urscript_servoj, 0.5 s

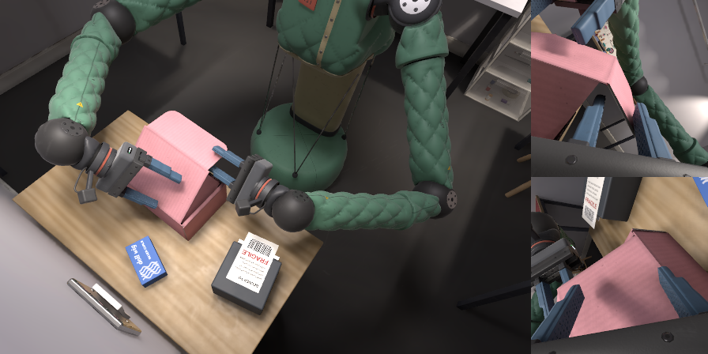R joints 77 25 -67 74 -58 82 0, 877 34 143, -34 72 -60, 58 -35 -74, 88. L joints 43 40 -36 106 -51 53 -11, 760 84 173, -1 -100 0, -67 1 74, 34. Torso joints 528. Base. Camera 1054 367 788, -45 -23 -86, -57 82 8
servoj([1.3454, 0.4344, -1.1772, 1.2949, -1.0052, 1.4319, -0.0027]) # right
rq_move(51) # right
servoj([0.7585, 0.6986, -0.6260, 1.8414, -0.8867, 0.9266, -0.1929]) # left
rq_move(176) # left
set_torso([0.528])
set_base([0.000, 0.000, 0.0000])

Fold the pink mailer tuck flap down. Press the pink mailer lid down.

servoj([0.8409, 0.7600, -0.7282, 1.8496, -0.7893, 0.8650, 0.2786]) # left
set_base([0.000, 0.000, -0.0001])
